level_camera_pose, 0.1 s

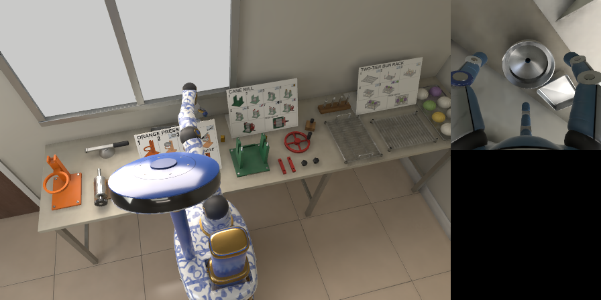R -182 1503 1239, 0 100 1, -88 1 -48, 136, tips 0 -76 146, 66 38 147, -66 38 147. Base. Camera 1621, 0 83 57, 100 0 0
R455876560500600501412501452136t500500500i500500500m500500500 B500500500

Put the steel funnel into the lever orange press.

R454881559500600501412501452126t500506500i496498500m504498500
